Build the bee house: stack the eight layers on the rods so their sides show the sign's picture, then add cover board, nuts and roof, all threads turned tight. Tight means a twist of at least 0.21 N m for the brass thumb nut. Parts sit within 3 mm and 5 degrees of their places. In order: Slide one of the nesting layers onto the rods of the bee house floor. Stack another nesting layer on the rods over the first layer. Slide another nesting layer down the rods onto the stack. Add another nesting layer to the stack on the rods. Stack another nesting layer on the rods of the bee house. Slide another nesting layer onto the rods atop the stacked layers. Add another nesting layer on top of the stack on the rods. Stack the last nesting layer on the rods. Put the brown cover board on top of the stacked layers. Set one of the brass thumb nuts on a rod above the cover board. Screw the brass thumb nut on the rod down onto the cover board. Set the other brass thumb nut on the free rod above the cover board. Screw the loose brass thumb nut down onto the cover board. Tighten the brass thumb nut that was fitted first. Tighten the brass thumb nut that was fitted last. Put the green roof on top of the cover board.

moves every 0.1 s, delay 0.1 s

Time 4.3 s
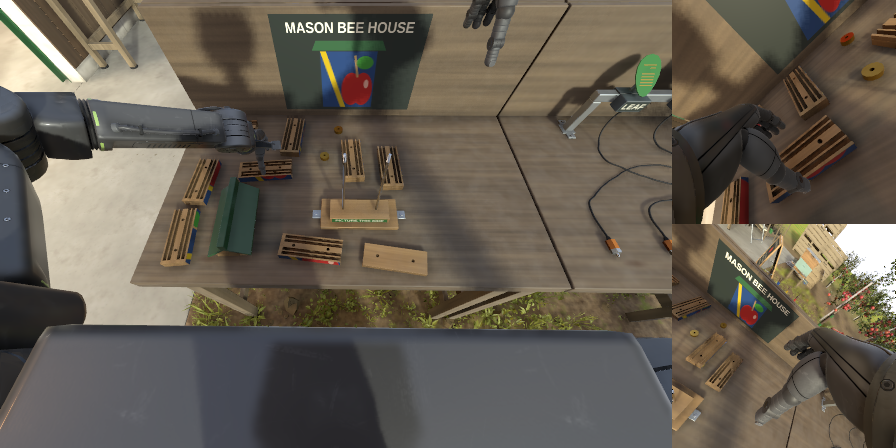C561 R549542347499600500501500600080t513490603i518589604m503590605r489590602l476588586e603503273 L450625371499600500507500400073t513504604i518418605m503418605r490417602l476417589e400545303

hold
hold
hold
hold
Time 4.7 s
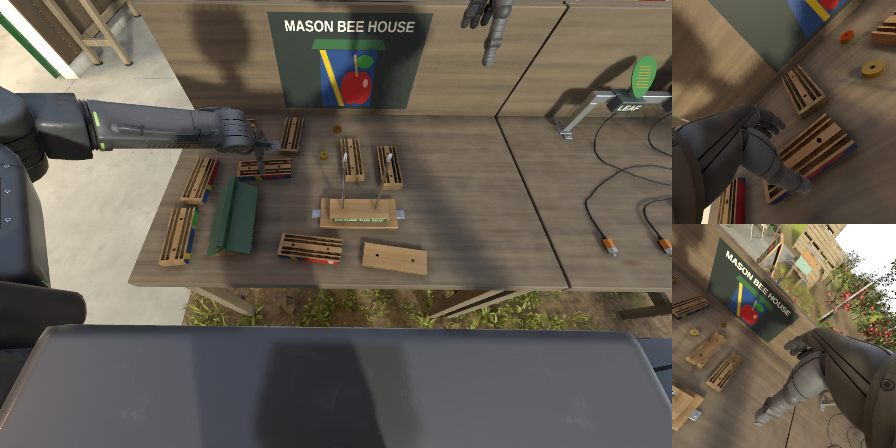C562 R550542347500600500501500600080t513490603i518589604m503590605r489590602l476588586e608503272 L451626370500600500507500400073t513504604i518418605m503418605r490417602l476417589e405545302

hold
hold
hold
hold
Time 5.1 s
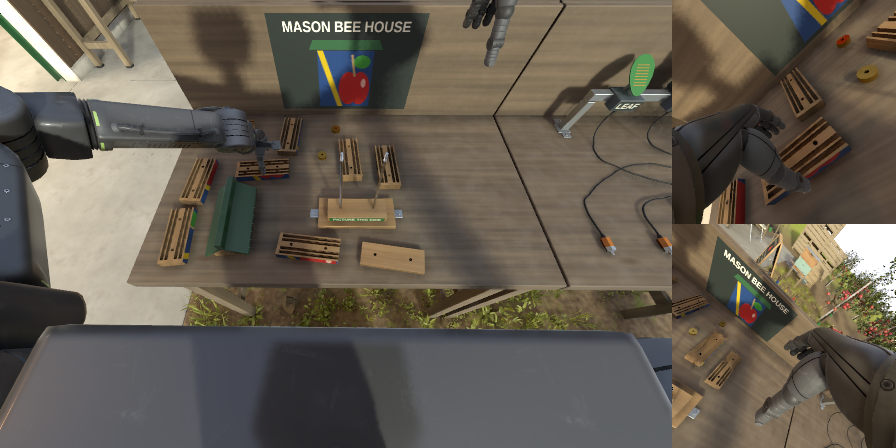C561 R550542347500600500501500600080t513490603i518589604m503590605r489590602l476588586e606503273 L451625371499600500507500400073t513504604i518418605m503418605r490417602l476417589e402545302

hold
hold
R504501501500498500500 L500504499
R507503506500496500500 L499510500
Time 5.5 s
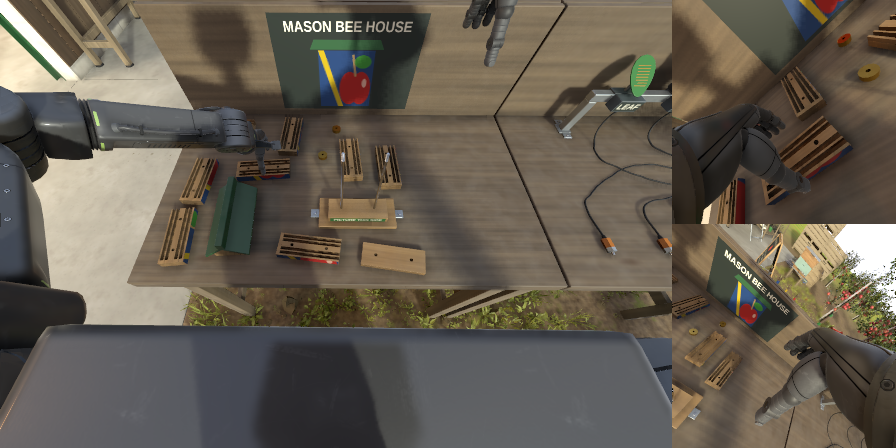C562 R550542347500600500501500600080t513490603i518589604m503590605r489590602l476588586e606503273 L451625370500600500507500400073t513504604i518418605m503418605r490417602l476417589e403545302

R514506514500492500500 L499520500
R522510521500488500500 L500527500
R532513530500483500500 L501527499
R540517536500478500500 L500522499t500497500i500504500m500503500r500503500l500501500
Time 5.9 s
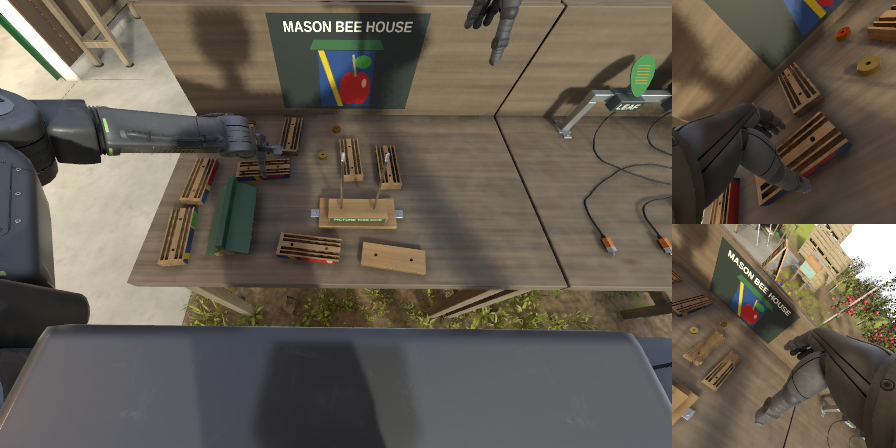C562 R553544351500600500494500600080t513490603i518589604m503590605r489590602l476588586e608506273 L451630371500600500507500400073t513504604i518418605m503418605r490417602l476417589e404548303

R545519541501476500500 L500513499t500491500i500509500m500508500r500508500l501505502
R546519542501475500500 Lt500488500i500513500m500512500r500512500l501507503
R542518539501477500500 Lt500488500i500512500m500512500r500512500l500510503
R536515533501480500500e495518520 Lt500496500i500501500m500505500r500505500l500509501
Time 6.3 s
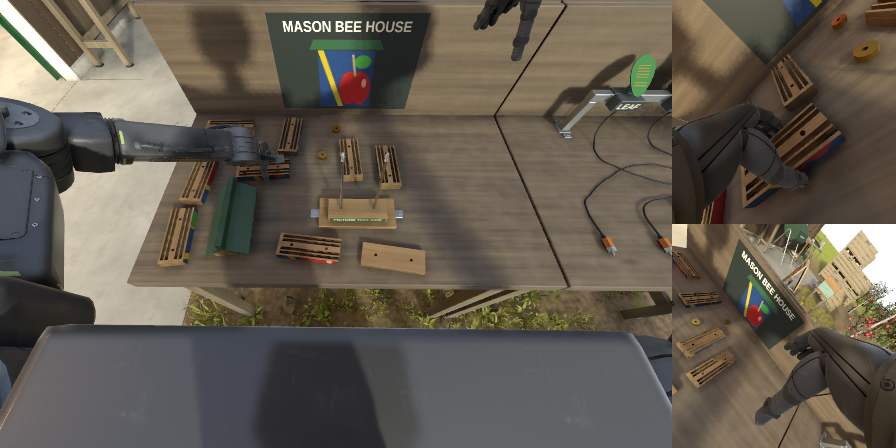C562 R566549363500600499471501596080t513490603i518589604m503590605r489590602l476588586e611515277 L451636371500600500507500400058t513496605i518426605m503425605r490424602l477421590e405551303

R527512525502485499500 Lt500494500i500503500m500500499r500501500
R519508517502489499500 Lt500481499i500508500m500502500r500501500l500502500
R511504509 Lt501469495i500515499m500506499r500503500
Lt501468494i500516498m500507499l500503501
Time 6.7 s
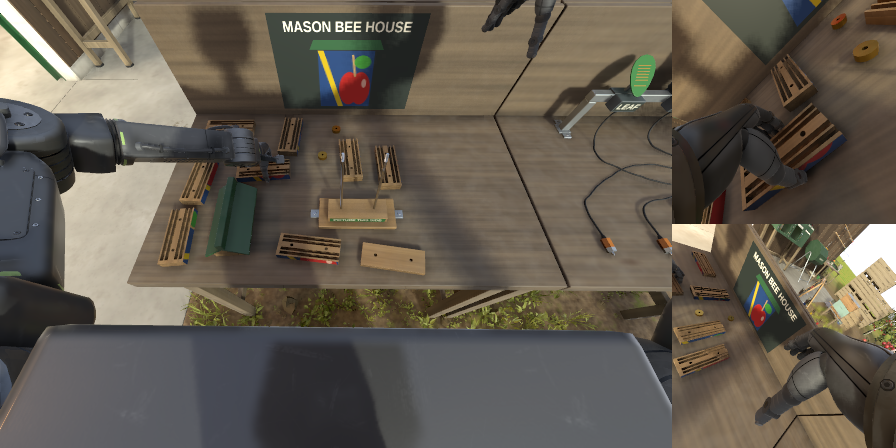C562 R575553372500600500453500588080t513490603i518589604m503590605r489590602l476588586e610520282 L451636371500600500507500400054t513495605i518428605m503428605r489428602l477430591e405552303

Lt501468494i499518498m500509499l500502500
Lt501469494
R499499499500500500500 L500494499
L501487498i500518498r501504500l500503500
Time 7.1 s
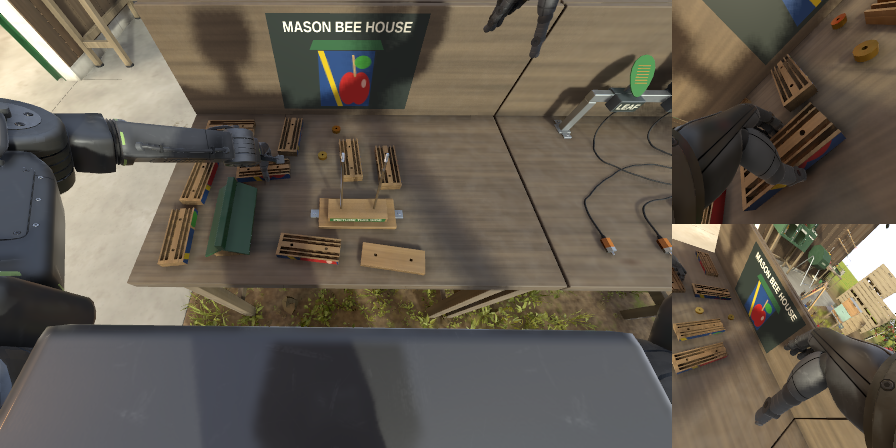C562 R577554373500600500451500587080t513490603i518589604m503590605r489590602l476588586e610521283 L451636371499600500507500400052t514493605i517428605m503428605r489428602l477430592e405552303

L507475494e498484500
L515463489e498477499
L524452483500501500500e500472500
R500499498 L532443478e500470499
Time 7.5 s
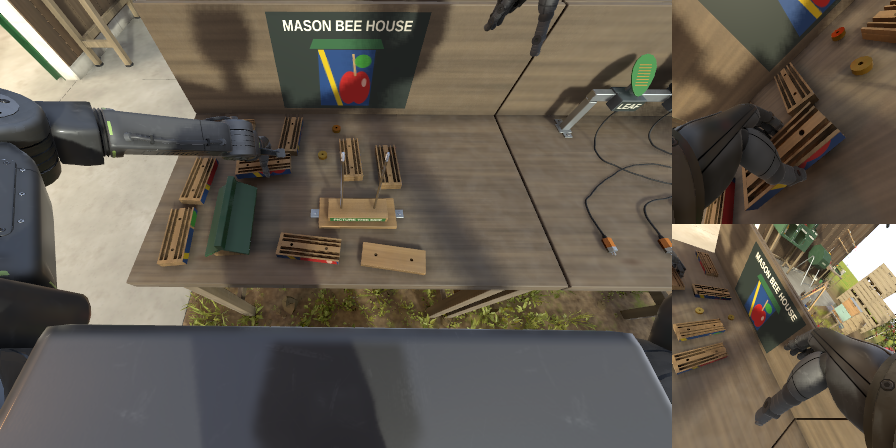C562 R577553373500600500451500587080t513490603i518589604m503590605r489590602l476588586e610521283 L453628369500600500507500400052t514493605i517428605m503428605r490428602l477432592e404547303

L536439475e502467499
L538438474500502500500t500469494e507468501
L540437473e509466501
L540438473500502500500e514465502
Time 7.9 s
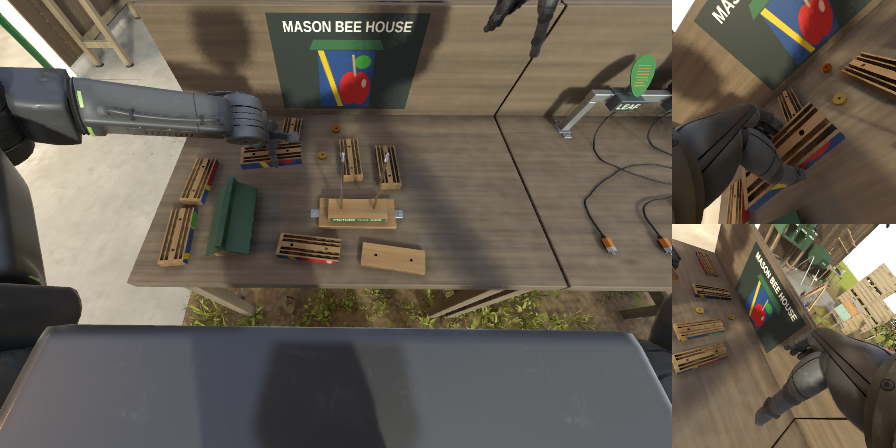C562 R577554373500600500451500587080t513490603i518589604m503590605r489590602l476588586e610521283 L464610362500600501506501400052t513493605i517428605m503428605r490428602l477433592e404538302

L542438472500502500500
L544440471499503500500
L548444470499504500500e528462504
L551448469499505500500e537455503
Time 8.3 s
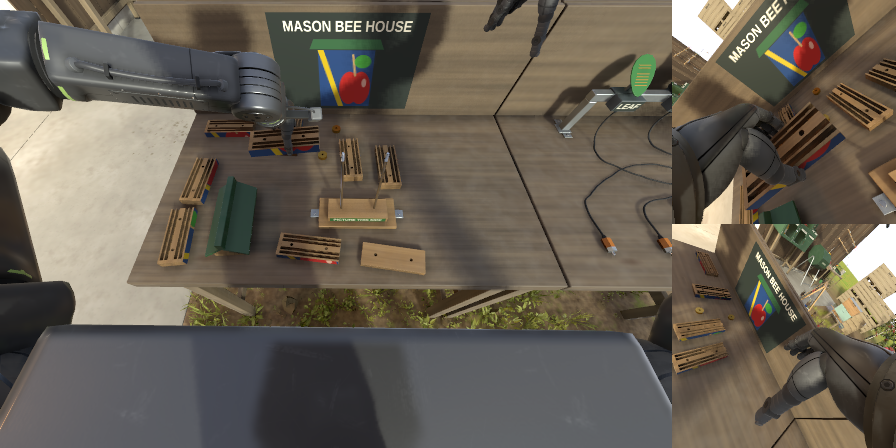C562 R577554373500600500451500587080t513490603i518589604m503590605r489590602l476588586e610521283 L477592354500600501504501400052t513493605i517428605m503428605r490428602l477433592e408528303

L556455468e547449501
L560462467500503500500e554452500
L563470467500502500500e562455498
L565477468e564465498
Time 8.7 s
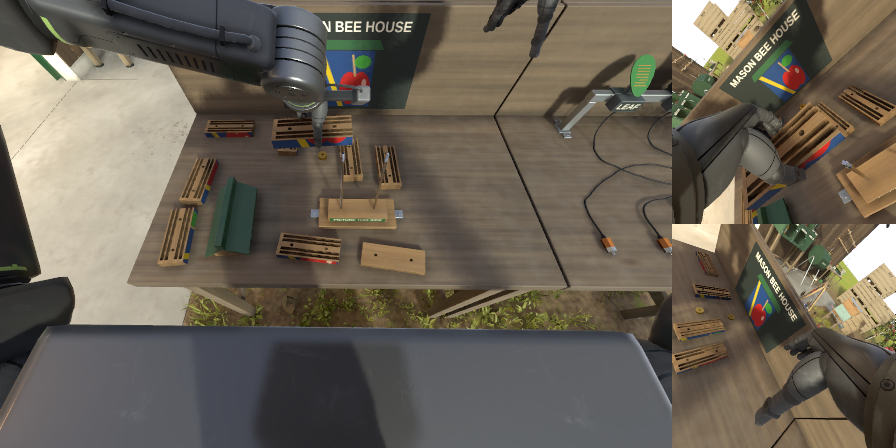C562 R577554373500600500451500587080t513490603i518589604m503590605r489590602l476588586e609521283 L494578345500600500500500400052t513493605i517428605m503428605r490428602l477433592e421513304

L561488470t499469493m501509498r500504499l501501500e561478500
L553498474e554491502
L536507481
L520511489
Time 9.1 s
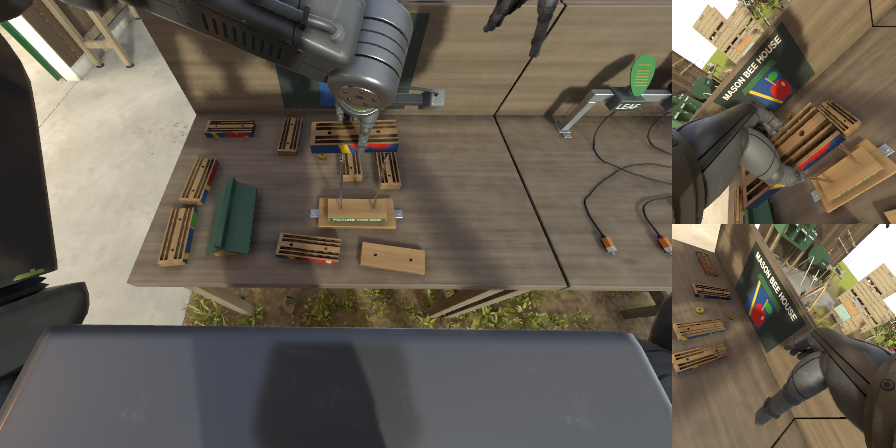C562 R577554373500600500451500587080t513490603i518589604m503590605r489590602l476588586e609521283 L513575336500600500499500400052t512493605i517428605m504428605r490427602l477433592e439504303

L508510494
hold
Lt502469494r500505500l499500500
hold
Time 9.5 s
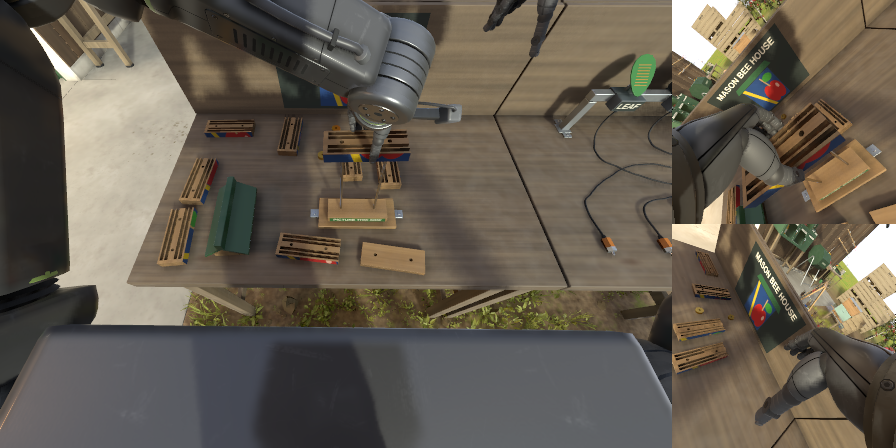C562 R577554373500600500451500587080t513490603i518589604m503590605r489590602l476588586e609521283 L516578334500600500499500400052t512493604i518428605m504428605r490427602l478433592e445505304

hold
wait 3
R498498498 L498499499
R497498498 L497500499
hold
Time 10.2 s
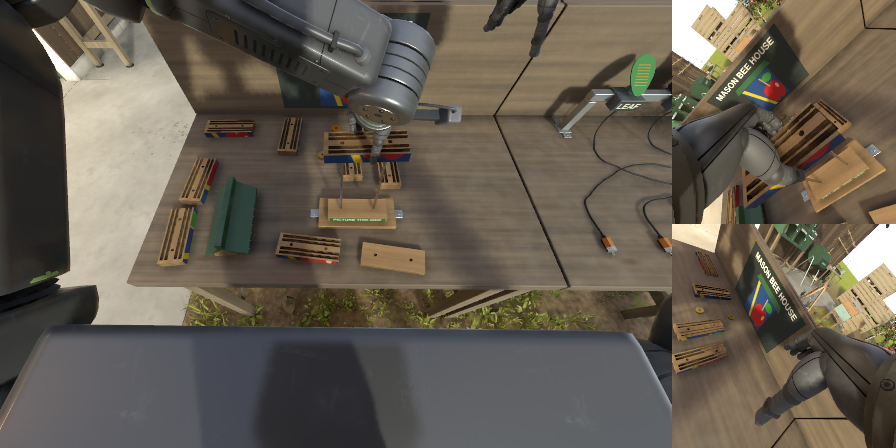C562 R577554373500600500451500587080t513490603i518589604m503590605r489590602l476588586e609521283 L517578334500600500499500400052t512493605i518428605m504428605r489428602l477433591e445505304

R498498498
L499499499
R499499498
hold
hold
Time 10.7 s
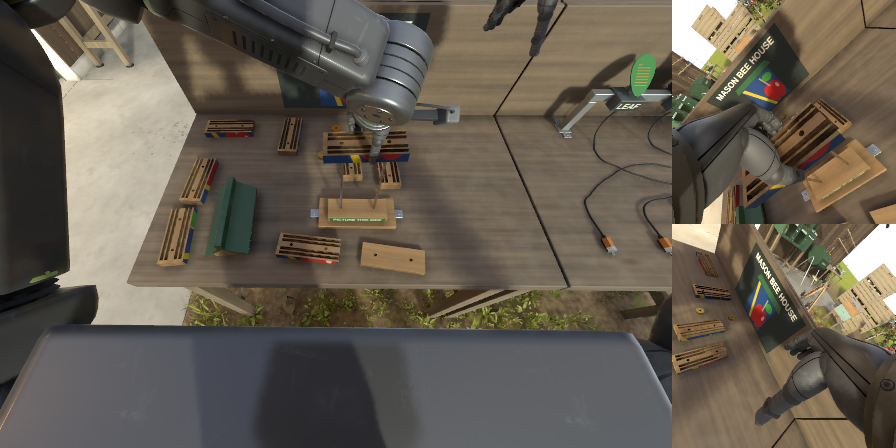C562 R576554373500600500451500587080t513490603i518589604m503590605r489590602l476588586e609520283 L516578334500600500499500400052t512493605i518428605m504428605r489428602l477433591e445505304

L500502499
L500504500t503469494
L500507500
L500507500
L500507499
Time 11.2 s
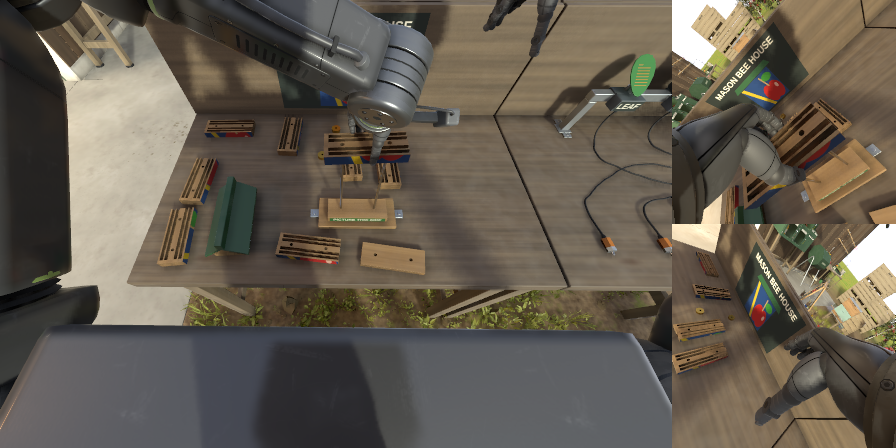C562 R576554373500600500451500587080t513490603i518589604m503590605r489590602l476588586e609521283 L516579334500600500499500400052t513493605i518428605m504428605r489428602l477433591e446506305

L499506499
hold
hold
hold
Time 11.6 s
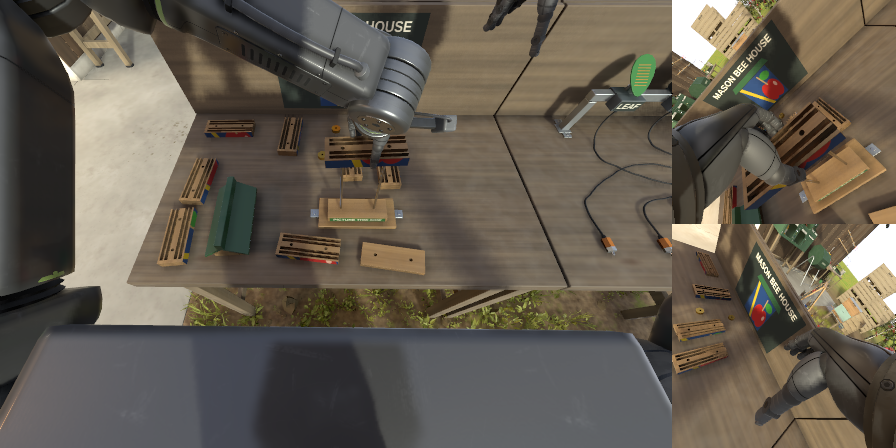C562 R576554373500600500451500587080t513490603i518589604m503590605r489590602l476588586e609521283 L517581335500600500499500400052t513493605i518428605m504428605r489428602l477433591e446507306

hold
L499505498
L499512498
L499526498
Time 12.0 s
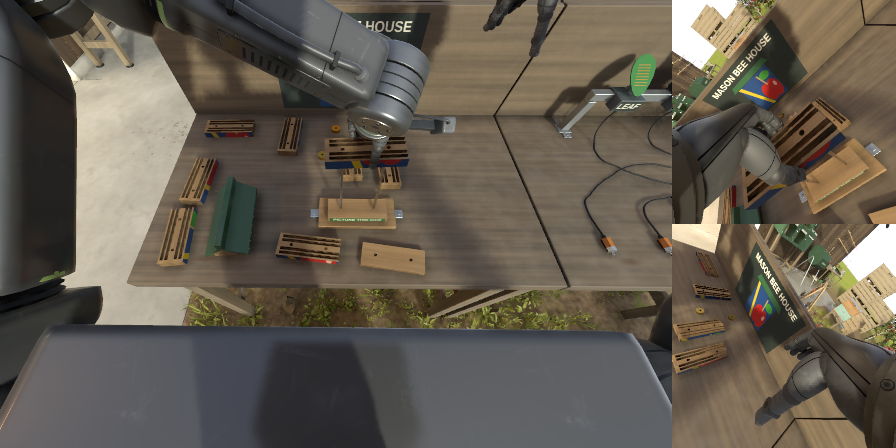C562 R576554373500600500451500587080t513490603i518589604m503590605r489590602l476588586e609521283 L517582335500600500499500400052t513493605i518428605m504428605r489428602l477433591e446507306

L499538499e511519510
L499550499500501500500e514526513
L498562498e516534515
L499566499l500506501e516538515
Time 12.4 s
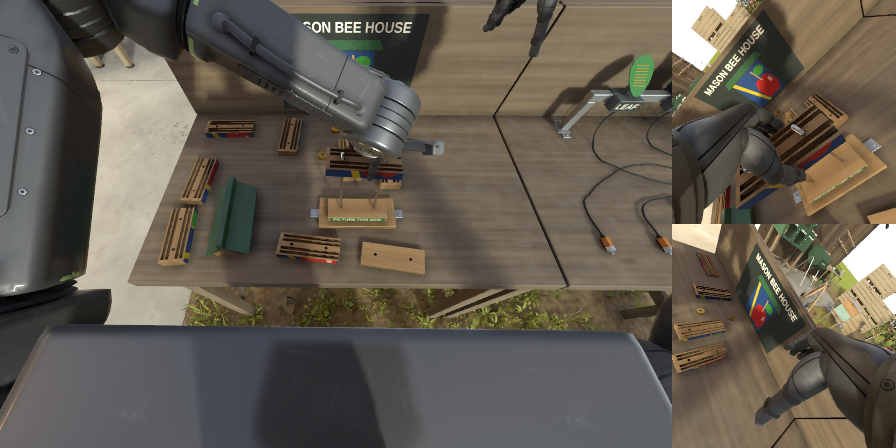C561 R576554373500600500451500587080t513490603i518589604m503590605r489590602l476588586e609521283 L517593335499600501498500400052t513493605i517428605m504428605r489428602l477429591e449512309

L499563498e514541514
L499561498e508550515
L499559497e505555514
L499552498e505548510
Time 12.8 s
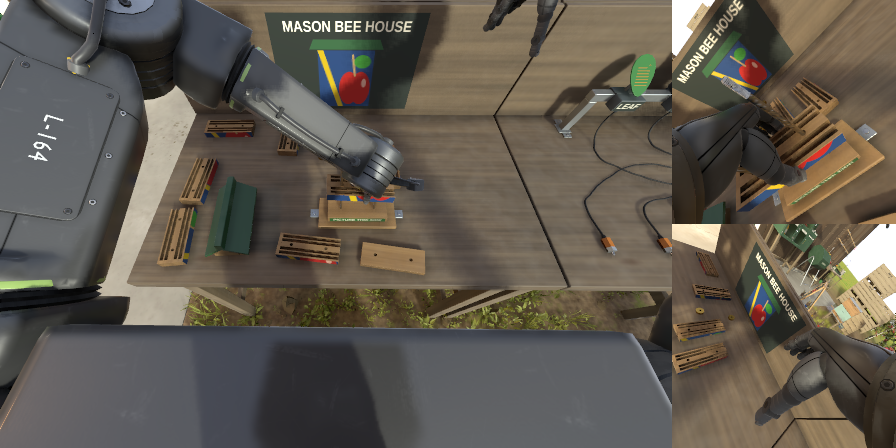C562 R576554373500600500451500587080t513490603i518589604m503590605r489590602l476588586e609521283 L517610335500600500498500400052t514494605i517429605m504429605r489429602l477430591e453524313

L499543498e502542507
L499531498t500468493m500508499l500504501e498536505
L499522498t500475496i500513499m500506499r500503500l500503501e497528503
Lt500492500i500504500m500502500r500501500l500501500e496520502
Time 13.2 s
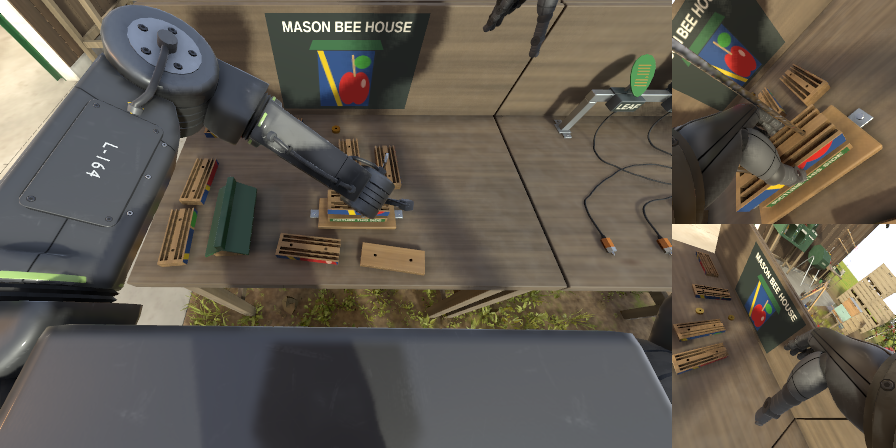C562 R576554373500600500451500587080t513490603i518589604m503590605r489590602l476588586e609521282 L516626335500600500498500400052t514494605i517429605m504429605r489429602l477429591e454538315

L499507498t500501500i500499500m500499500r500499500l500500499
Lt500501500i500499500m500499500r500499500l500499500
Lt500501500i500498500m500498500r500498500
Lt501502500i500498500m500498500r500497500l501500500
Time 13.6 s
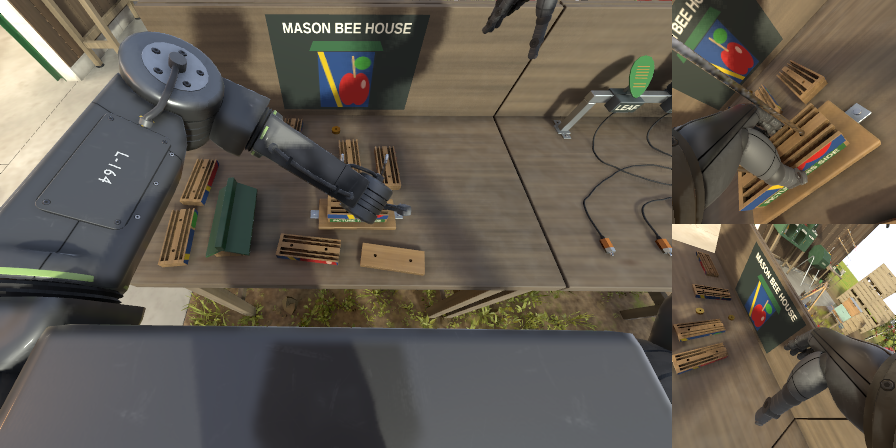C562 R576555373500600500451500587080t513490603i518589604m503590605r489590602l476588586e610521282 L517630334500600500498500400057t513496605i517427605m504427605r489427602l477428591e453543316

Lt500506500i500495500m500495500r500495500l500494499
Lt500509499i500491500m500490500r500490500l500490498
Lt499507500i500493500m500493500r500493500
Lt499503500l500497499
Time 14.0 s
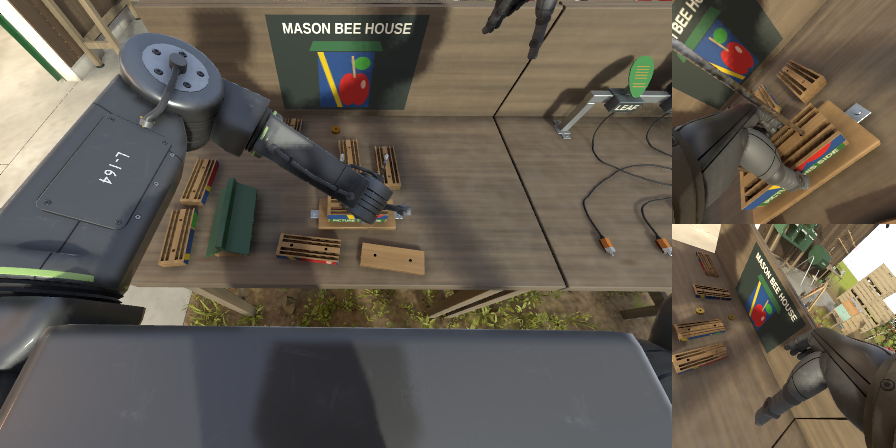C562 R576555373500600500451500587080t513490603i518589604m503590605r489590602l476588586e609521283 L516630334500600500498500400071t513502604i517419605m504419605r489419602l477420590e453544316

Ll499498499
hold
hold
R496504498500498500500t500505501i500495501m500495500r500495500l500497502 L499494499
R492510498500495500500 L499487499l500501500
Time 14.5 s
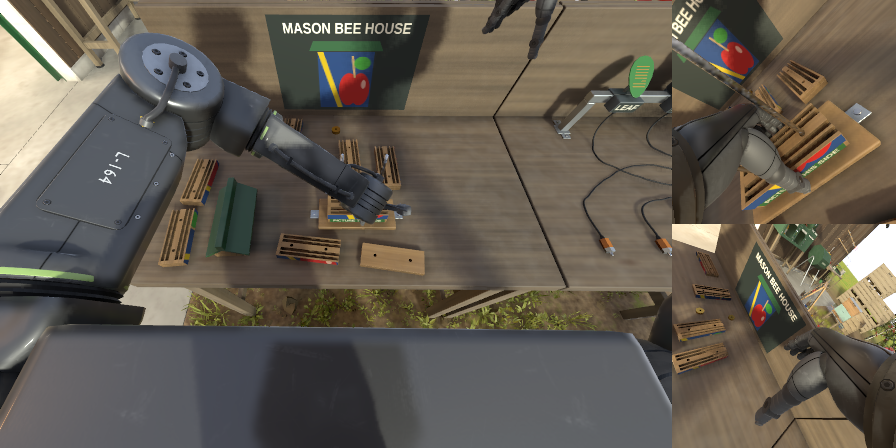C562 R576555373500600500451500587080t513490603i518589604m503590605r489590602l476588586e609521283 L516629335500600500498500400074t513504605i517418605m504418605r489418602l476417588e453544316

R486522498500490500500i500494501m500495500r500495500l500497502 L499473499
R480534497500485500500t500504501i500498500m500499500r500497500l500497502 L499459499l501501501e492470497
R473548497500479500500t500513502i500494501m500498500e496522514 L499444499e489461495
R467557496500475500500t500503501i500499500m500499500 L499434499e487454492
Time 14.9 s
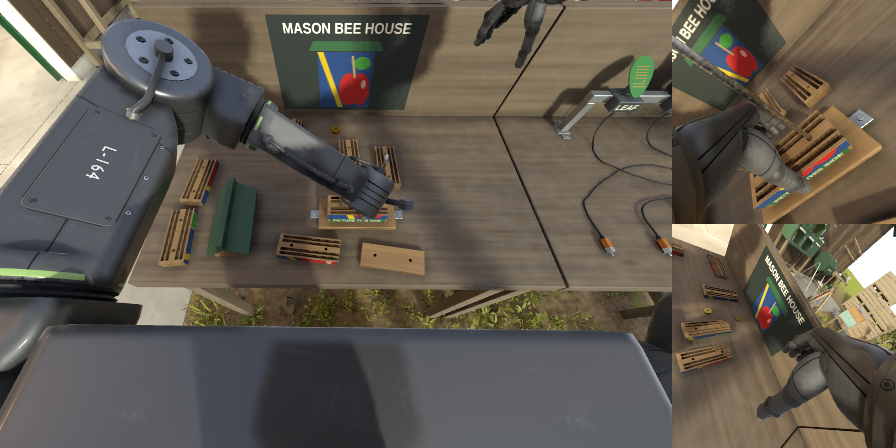C562 R573560373500600500444500583076t513495604i518582606m503584605r490584602l476584588e609523284 L516623335500600500498500400074t513504605i517418605m504418605r489418602l477418588e451539316

R464562496500472500500t500508501i500496501m500497500 L499427499l500499500e486451489
R463565496500471500500t500495498i500502499m500499500 L499424498e489445484
R463566496500471500500t500501500i500499500m500499500 L499423498e489444480
R462567496500471501500t500494499i500503499 L497426499e490443476
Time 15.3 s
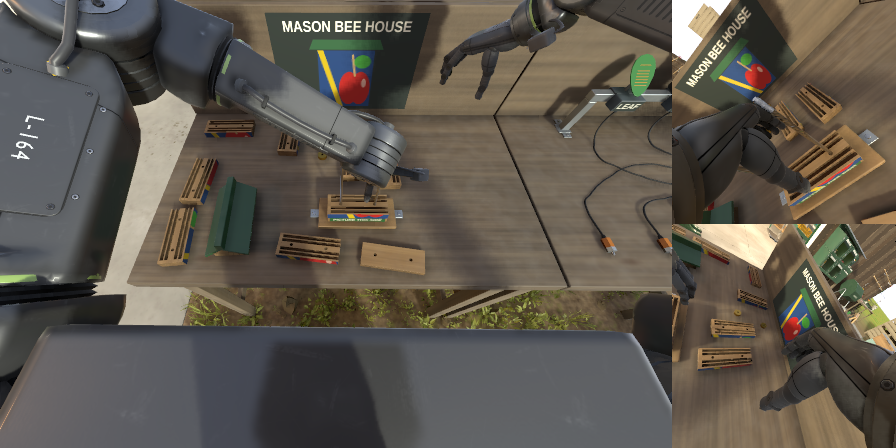C562 R563578372501600500423501564065t513503606i518579606m503582605r490583602l476583589e607531289 L516601335500600500498500400074t513504605i517418605m504418605r489418602l477418589e447524313

R462567495500471501500 L485442502500495500500e487452476
R462567495500471501500 L470463506500489500500e481466481
R462567495501471500500 L454489510500482500500e475485490
R463566496501472500500 L442509514500478500500e474492493
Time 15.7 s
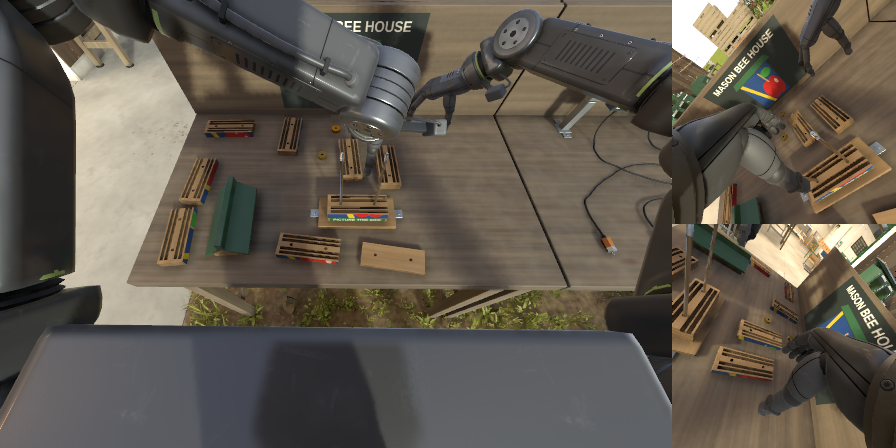C562 R552598372500600499407500537072t513497605i518582605m503582605r490583602l476583589e601542298 L513582335500600500502500400074t513504605i517418605m504418605r489418602l477418589e443508306

R465561496501474500500 L435522516500475500500e476496495
R469553496500477500500 L432527517500474500500e476501496
R476541496500482500500 L431529516500473500500e473507499
R483528496500487500500 L430529516500473500500e471513501
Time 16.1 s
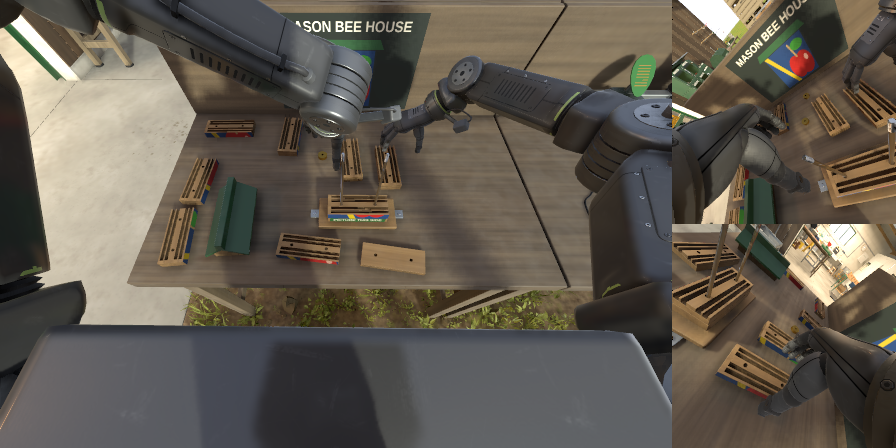C562 R542618371500600500400500510073t513497605i518582605m503582605r490583602l476583589e590554304 L495586340501600500526500403074t513504605i517418605m504418605r489418602l477418589e436506303

R490516497 L430529516500473501500e471517502
R495507498501496500500 L430530516500473501500e471519502
L431530517500473501500e471520501
R499500499 L431530517500473501500e473521501
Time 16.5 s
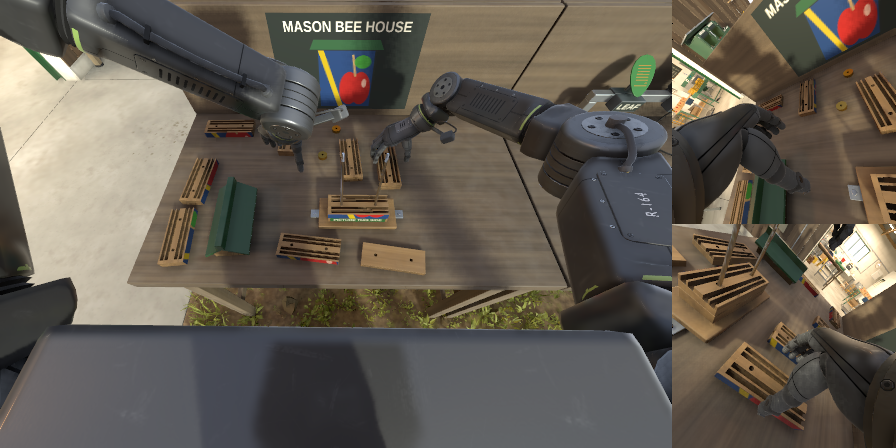C562 R538625370500600500400500499073t513497605i518582605m503582605r490583602l476583589e584559307 L477594345501600500549499413074t513504605i517418605m504418605r489418602l477418589e426510303

R499499499500500500500 L431530517500473501500e475522501
L431529517500473501500e474525500
L431530517500473500500e474529500
L431529516501473500500
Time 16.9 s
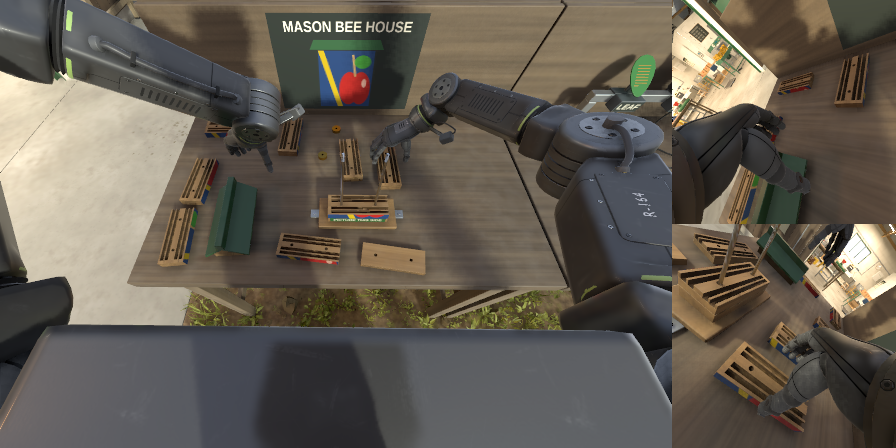C562 R537626370500600500400500498073t513497605i518582605m503582605r490583602l476583589e584559307 L453605351501600500575499433074t513504605i517418605m504418605r489418602l477418589e418516303

L431529516501473501500
L431529516501473501500
L431530516500473501500
L432529516500473501500e492529503
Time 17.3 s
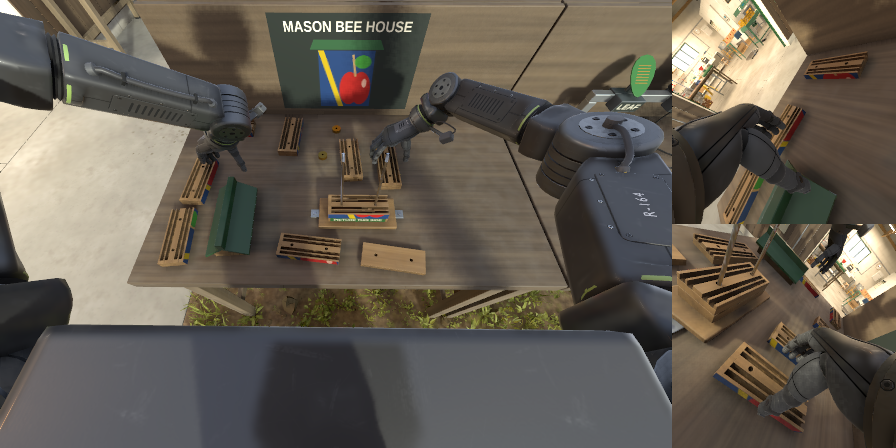C562 R537626370500600500400500498073t513497605i518582605m503582605r490583602l476583589e584559307 L434613356501600500589499454074t513504605i517418605m504418605r489418602l477418589e410525303

L437527515500475501500
L445523514501478501500
L458517510501483500500e496528503
L470512507501488500500e496523501
